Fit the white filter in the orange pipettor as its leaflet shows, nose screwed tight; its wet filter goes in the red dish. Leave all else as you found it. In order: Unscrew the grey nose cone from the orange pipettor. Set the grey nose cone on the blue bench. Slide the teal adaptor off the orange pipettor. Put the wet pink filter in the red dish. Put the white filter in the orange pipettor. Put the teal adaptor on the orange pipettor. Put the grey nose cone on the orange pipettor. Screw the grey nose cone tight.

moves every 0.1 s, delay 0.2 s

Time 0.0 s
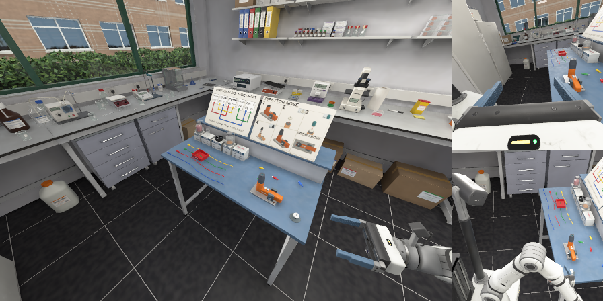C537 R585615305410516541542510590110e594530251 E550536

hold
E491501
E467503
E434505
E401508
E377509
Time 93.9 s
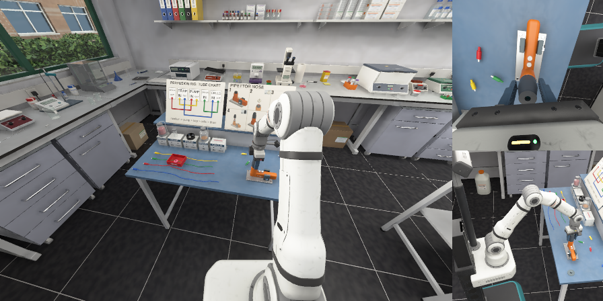C540 R545647397500600500499500400043e542534322 E500540

R500500500500500500490
R500500500500500500490
R500500500500501500490
R500500500500518500500
R500500500500540500500
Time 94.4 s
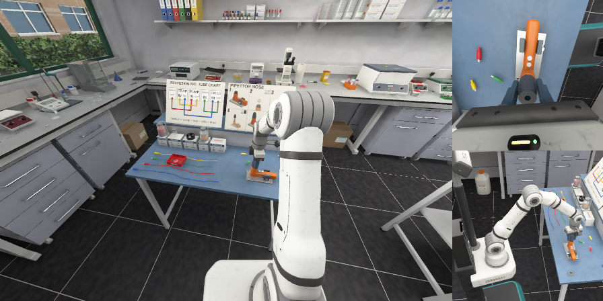C540 R545647397500600500498500400037e542534322 E500540

R500500500500553500500
R500500500500556500500
R500500500500556501500
R500500500499555501500
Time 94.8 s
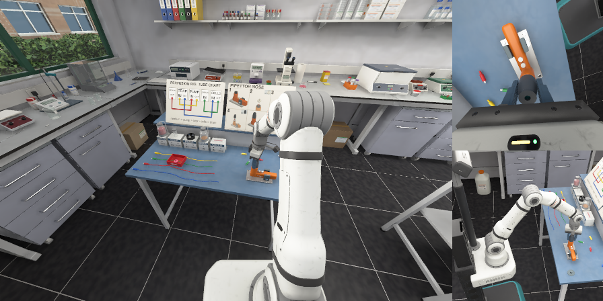C540 R545647397500600500435500424037e541534322 E500540

R500500500499555501500
R500500500499556501500
R500500500499556501500
R500500500500556501500
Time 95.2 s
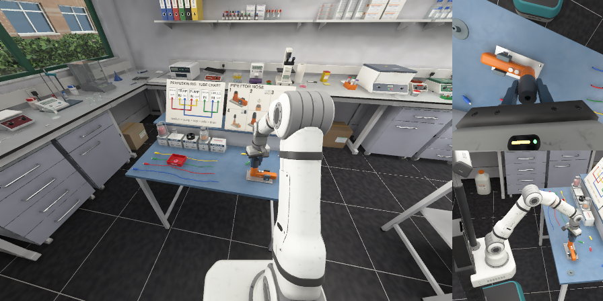C540 R545647397501600500400501496037e541534322 E500540

R501500500500556501500
R501500500500556501500
R501500500500555501500
R501500500500555501500
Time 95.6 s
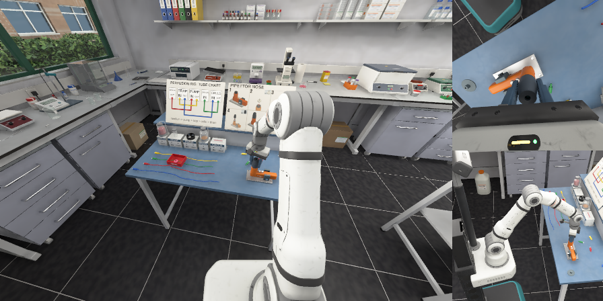C540 R545647397501600500429501570037e542534322 E500540

R501500500500556501500
R501500500500556501500
R501500500500556501500
R501500500500556500500
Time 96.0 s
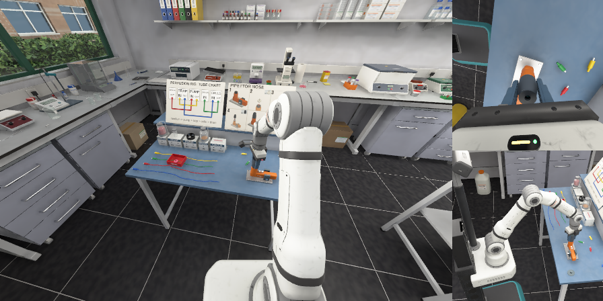C540 R545647397500600500503500600037e542534322 E500540

R501500500500556500500
R501500499500555500500
R501500499500555500500
R501500499500554500500
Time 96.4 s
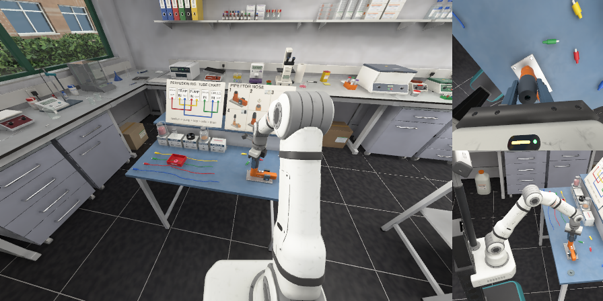C540 R545647397500600500575500566037e542534322 E500540

R501500499500538500500
R501500499500516500500
hold
hold
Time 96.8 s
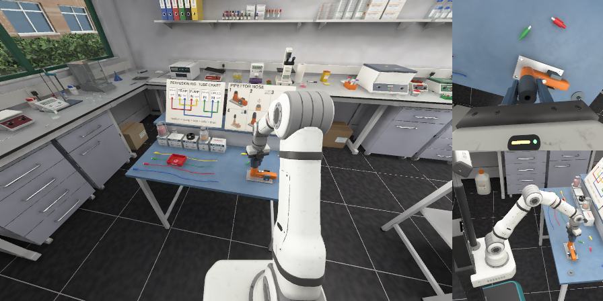C540 R545647397500600500598500517037e542534322 E500540

R501500499500499500510
R501500499500499500508
hold
hold
R500500500500491500500
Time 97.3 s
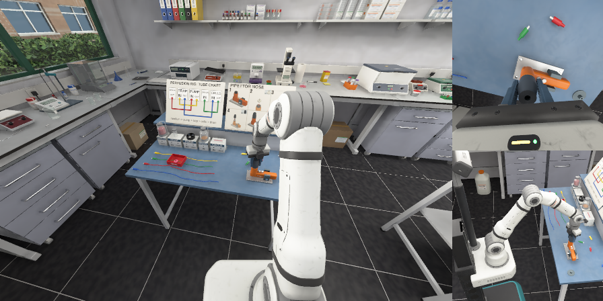C540 R545647397500600500598500518046e542534322 E500540

R499500500500471500500
R500500500500453500500
R500500500500445500500
R500500500500444500500
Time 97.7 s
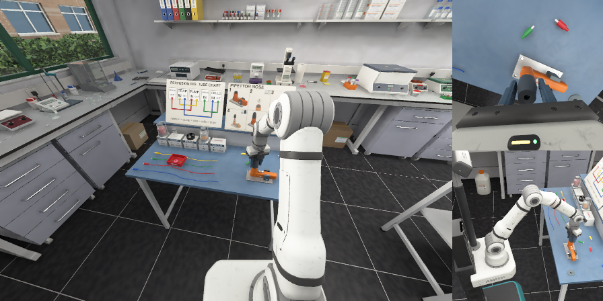C540 R545647397500600500585500553045e542534322 E500540

R500500500500444500500
R500500499501444500500
R500500499501445500500
R500499500500445500500
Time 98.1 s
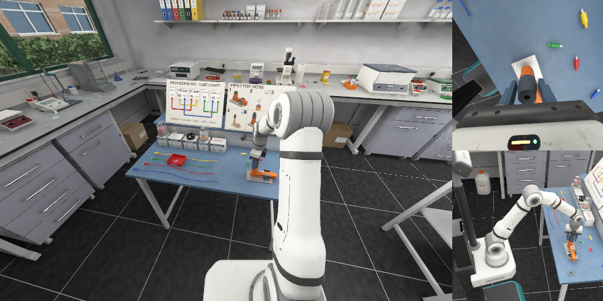C540 R545648397500600500528500596045e542534322 E500540

R500499500500444500500
R500500500500444500500
R500500500500445500500
R500500500501445500500
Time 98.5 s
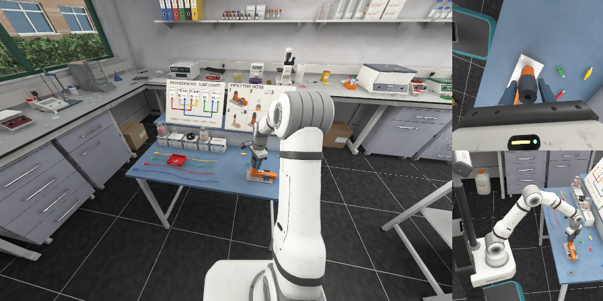C540 R545647397500600500440500580045e542534322 E500540

R500500500501444500500
R500499499500444499500
R500500500500444499500
R500500500500444500500
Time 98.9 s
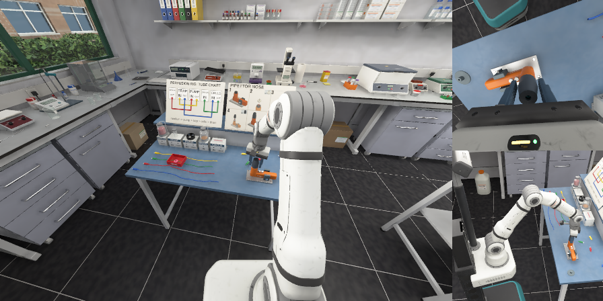C540 R545647397500600500401500511045e541534322 E500540

R500500500500445500500
R500499500501445500500
R500500500501444500500
R501500500500444500500
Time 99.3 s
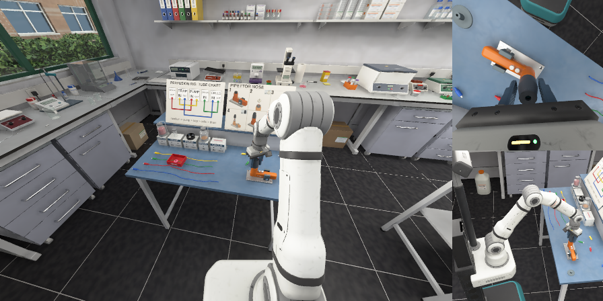C540 R545647397500600500418500443045e541534322 E500540

R500500500500445500500
R500500500501453500500
R500500499501474500500
R500499499500492500500
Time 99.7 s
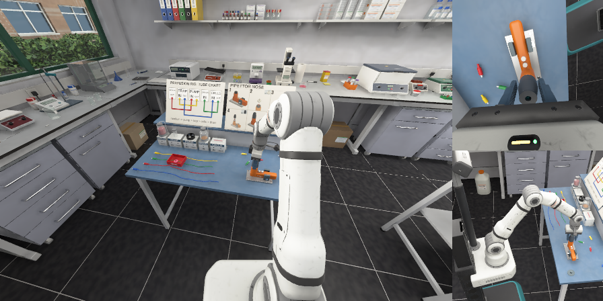C540 R545648397500600500492500400045e542534322 E500540

hold
R500500500500500499460
R500500500500500499460
R500500500500500500460
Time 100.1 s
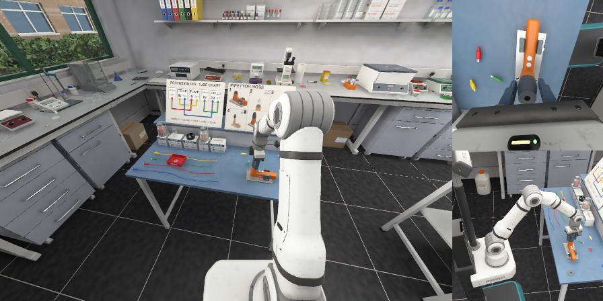C540 R545647397500600500499500400045e542534322 E500540

hold
R500500500500500500490
R500500500500500500490
R500500500500509500490
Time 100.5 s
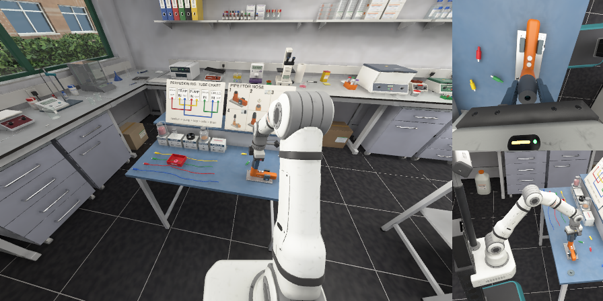C540 R545647397500600500499500400038e542534322 E500540

R500500500500530500500
R500500500500547500500
R500500500500554501500
R500500500500556501500
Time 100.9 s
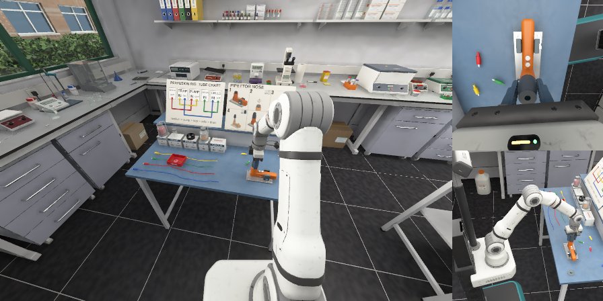C540 R545647397500600500471500404038e541534322 E500540

R500500500500556500500
R500500500499556500500
R500500500499556501500
R500500500500556501500
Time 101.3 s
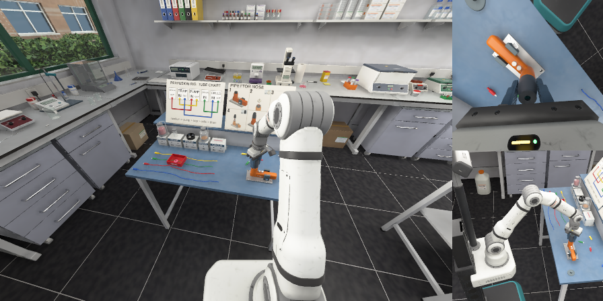C540 R545647397500600500410501456038e541534322 E500540

R500500500500555501500
R501500500500555501500
R501500500500556501500
R501500500500556501500
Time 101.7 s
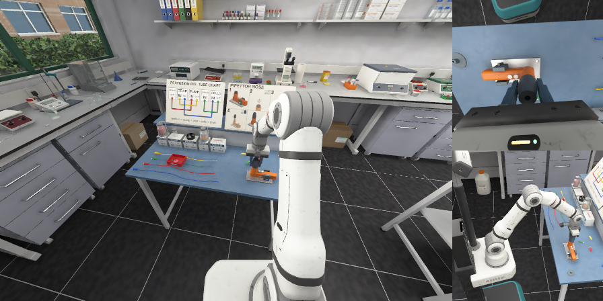C540 R545648397501600500406501535038e541534322 E500540

R501500500500556501500
R501500500500556501500
R501500500500556501500
R501500500500555501500
